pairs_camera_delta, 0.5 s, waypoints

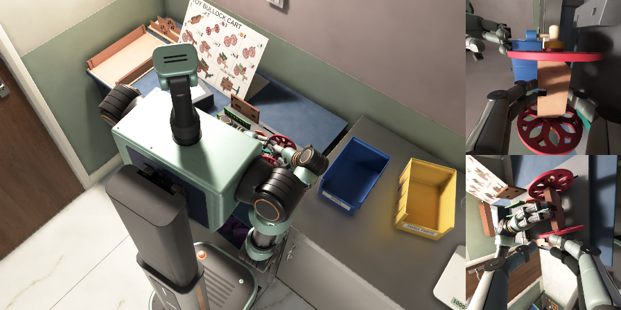R 159 9 1437, -38 -5 92, 54 80 27, 19, tips 0 -18 146, 12 17 147, -12 18 147. L 165 -10 1548, 87 44 -22, -4 50 86, 42, tips 0 44 145, 12 -15 146, -12 -14 146. Base. Camera 1367, 0 -56 -83

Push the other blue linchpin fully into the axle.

R: position x=-10 y=+37 z=+32 rotation rx=-7.5 ry=-2.2 rz=+8.3 grip=+1 thumb thumb_x=+0 thumb_y=+0 thumb_z=+0 index index_x=+0 index_y=+0 index_z=+0 middle middle_x=+0 middle_y=+0 middle_z=+0 | L: position x=+1 y=+0 z=+1 rotation rx=+0.2 ry=-0.1 rz=+0.0 grip=-15 thumb thumb_x=+0 thumb_y=-23 thumb_z=-4 index index_x=+0 index_y=+17 index_z=-7 middle middle_x=+0 middle_y=+17 middle_z=-7 | base forward=+0 left=+0 turn_left=+0.0
